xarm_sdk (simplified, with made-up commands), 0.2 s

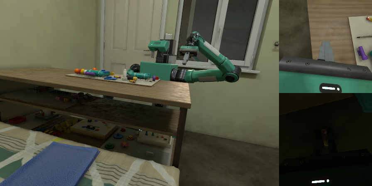R 494 -205 13, 0 -1 -100, 22 -98 1, 14. L 470 359 912, 64 0 -77, 0 -100 0, 0. Camera 1447 623 921, -84 -49 -23, -52 85 8
right.set_servo_cartesian([494.2, -205.4, 13.0, 179.6, -0.2, 12.6])
right.set_gripper_position(104)
left.set_servo_cartesian([470.5, 359.4, 912.0, -179.9, -39.4, -0.3])
left.set_gripper_position(0)

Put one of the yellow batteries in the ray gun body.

right.set_servo_cartesian([494.3, -205.0, 13.1, 179.6, -0.2, 12.6])
right.set_gripper_position(76)
left.set_servo_cartesian([470.4, 359.2, 912.2, -179.8, -39.4, -0.4])
